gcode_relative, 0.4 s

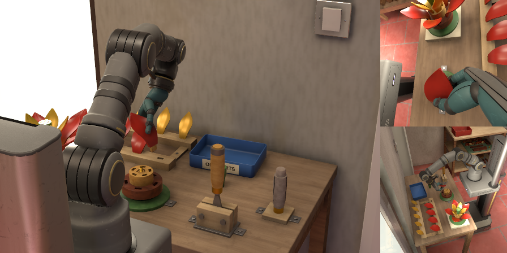R 411 95 957, -79 -44 -43, 10 60 -79, 3, tips 13 32 104, 18 48 103, 3 47 101. Base. Camera -697 -588 1592, 80 41 -43, 45 -89 -1

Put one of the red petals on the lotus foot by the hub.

G91 G1 X-34.1 Y-6.5 Z2.1 A-0.1 B0.7 C30.0 S0.0
